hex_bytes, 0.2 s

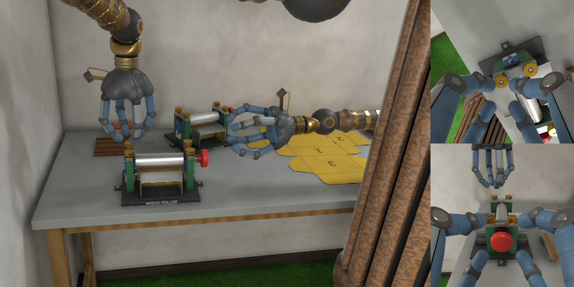R 84 424 1010, -97 12 -19, -6 70 71, 68, tips 0 -44 179, 43 0 178, 0 44 179, -43 0 178. L -207 406 922, 0 100 0, -53 0 85, 34, tips 0 27 179, 27 0 179, 0 -27 179, -27 0 179. Base. Camera 594, 3 41 91, 100 -6 0

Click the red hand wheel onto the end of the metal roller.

800800800800800800A628008008008008008008008008008008008008087FB6EB800800800D41800800800800800800800800800800800800800800800
